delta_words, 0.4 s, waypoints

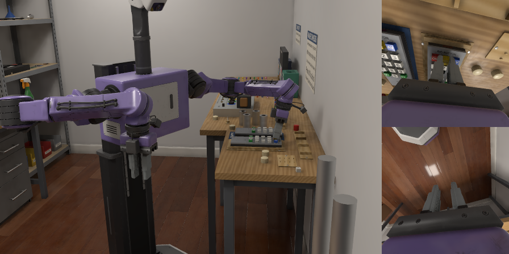R -160 447 1041, 0 100 0, 94 0 -35, 28. L 360 533 1625, -19 98 4, -18 0 -98, 15. Base. Camera 589, -1 29 96, 100 3 0

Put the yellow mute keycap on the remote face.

R right 0 tipaway 0 open 1 L down 3 close 14 B500500500
